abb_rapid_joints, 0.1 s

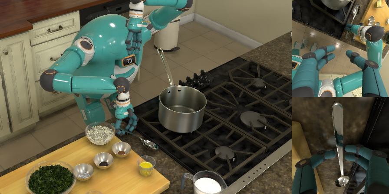R joints 90 85 -56 110 -89 85 130, 512 -307 919, 16 2 -99, -11 99 0, 20, tips 0 -19 129, 12 18 131, -12 17 130. L joints 155 32 -69 86 -63 86 28, 357 -158 1209, 23 -30 -93, 34 -86 37, 28, tips 0 23 146, 12 -22 147, -12 -22 147. Torso joints 404. Camera 1562 -1239 2108, -58 57 -58, 67 74 6
T_ROB_R: MoveAbsJ [89.6,85.3,-56.4,109.7,-89.0,85.2,130.5], vmax, fine, tool0;
T_ROB_R: g_MoveTo 19.8;
T_ROB_R: Set_thumb [0.0,-19.3,129.0];
T_ROB_R: Set_index [11.5,17.9,130.7];
T_ROB_R: Set_middle [-11.5,17.3,130.2];
T_ROB_L: MoveAbsJ [154.9,32.4,-69.5,85.5,-63.2,86.1,27.6], vmax, fine, tool0;
T_ROB_L: g_MoveTo 27.6;
T_ROB_L: Set_thumb [0.0,22.9,145.7];
T_ROB_L: Set_index [11.5,-21.8,146.5];
T_ROB_L: Set_middle [-11.5,-21.8,146.5];
Set_torso [403.7];

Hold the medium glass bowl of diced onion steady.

T_ROB_R: MoveAbsJ [89.5,85.3,-56.4,109.7,-89.1,85.1,130.5], vmax, fine, tool0;
T_ROB_R: g_MoveTo 20.1;
T_ROB_R: Set_thumb [0.0,-19.4,129.0];
T_ROB_R: Set_index [11.5,18.5,130.3];
T_ROB_R: Set_middle [-11.5,17.6,130.3];
T_ROB_L: Set_index [11.5,-22.3,146.9];
T_ROB_L: Set_middle [-11.5,-22.3,146.9];
